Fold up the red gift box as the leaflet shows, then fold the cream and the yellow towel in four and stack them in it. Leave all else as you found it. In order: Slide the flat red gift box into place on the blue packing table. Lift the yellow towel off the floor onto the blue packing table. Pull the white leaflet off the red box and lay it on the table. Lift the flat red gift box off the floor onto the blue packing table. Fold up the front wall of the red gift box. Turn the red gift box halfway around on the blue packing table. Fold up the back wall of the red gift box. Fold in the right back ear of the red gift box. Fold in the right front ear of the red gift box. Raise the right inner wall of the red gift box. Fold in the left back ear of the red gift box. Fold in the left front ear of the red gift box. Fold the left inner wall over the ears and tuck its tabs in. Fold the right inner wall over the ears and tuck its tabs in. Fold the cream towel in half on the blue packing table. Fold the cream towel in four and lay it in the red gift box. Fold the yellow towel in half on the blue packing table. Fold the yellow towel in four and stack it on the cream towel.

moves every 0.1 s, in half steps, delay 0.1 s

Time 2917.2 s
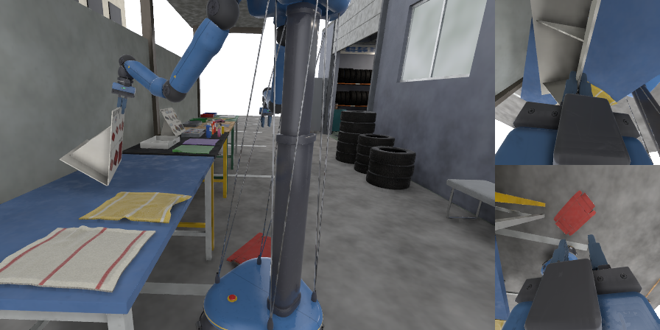C516 R530556716498598520592494538039e539515626 L346528569480598491593522531008e422500535

B518508492
B517507493
B516507494
B514507494
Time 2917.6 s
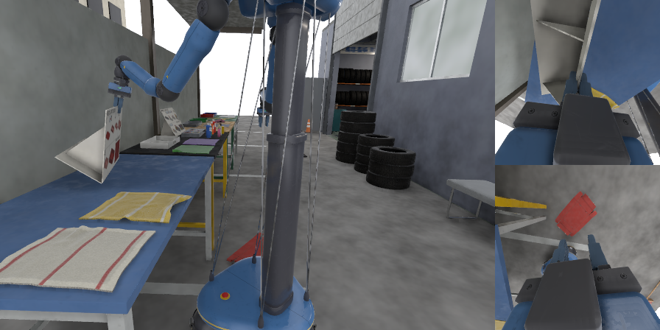C516 R526556718499598520593494536039e533515628 L339528575480598491593522529008e414500540

B513506494
B512505494
B511505495
B510505496
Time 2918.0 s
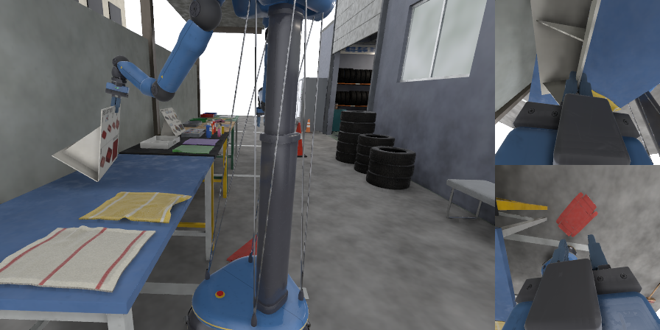C516 R524556719499598520593494535039e530515629 L334528579480598492594522527008e409500542

B510504496
B508503497
B507503497
B506503498
